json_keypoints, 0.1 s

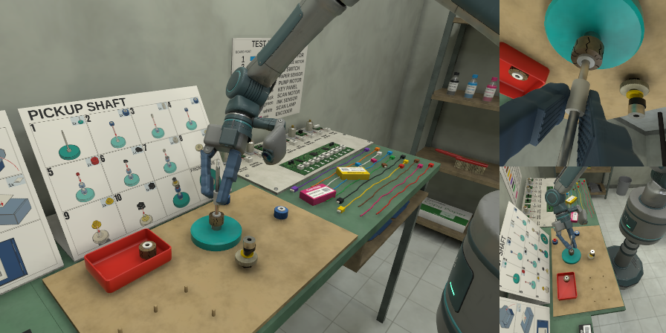R 613 140 908, -14 63 -77, -97 -22 0, 14. Base. Camera 283 630 1248, 43 -80 -41, -87 -50 6
{"arm": {"points": [630.2, 65.1, 1000.5, 629.6, 143.9, 908.4, 596.4, 136.3, 908.4]}, "base": [0.0, 0.0, 0.000]}

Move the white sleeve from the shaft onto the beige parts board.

{"arm": {"points": [630.4, 64.5, 1051.3, 627.5, 142.8, 959.2, 598.9, 136.3, 959.2]}, "base": [0.1, 0.1, 0.000]}
